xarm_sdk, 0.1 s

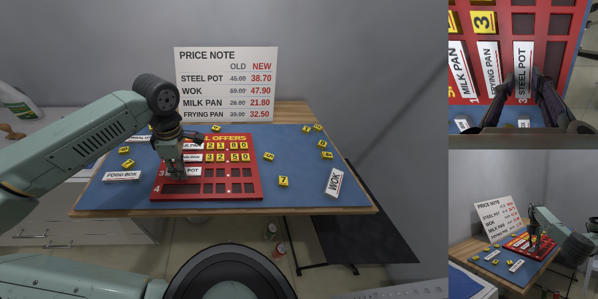R 539 164 50, 0 0 -100, -100 -9 0, 31. Base. Head 4 46. Camera 236 6 459, 69 5 -72, 8 -100 0
arm.set_servo_cartesian([538.5, 164.4, 49.8, -180.0, -0.2, -84.7])
arm.set_gripper_position(220)
base.move(0.0, 0.0, 0.0)
head.move(4.3, 45.8)

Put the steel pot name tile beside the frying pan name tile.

arm.set_servo_cartesian([538.6, 164.4, 49.1, -180.0, -0.2, -84.7])
arm.set_gripper_position(299)
